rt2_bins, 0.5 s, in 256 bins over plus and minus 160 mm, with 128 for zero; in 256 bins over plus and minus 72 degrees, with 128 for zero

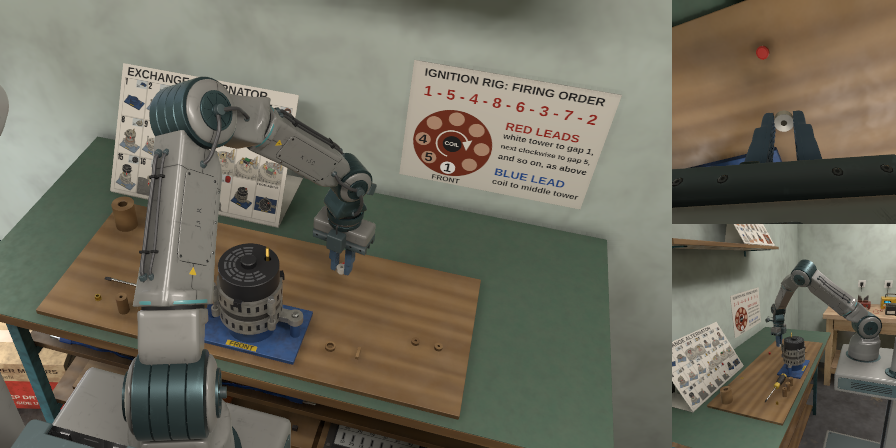R 554 -110 89, 0 0 -100, -19 -98 0, 18. Base. Camera -416 -314 1087, 73 17 -67, 26 -96 4

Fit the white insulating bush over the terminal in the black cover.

0 83 170 199 128 128 121 237 128 128 128
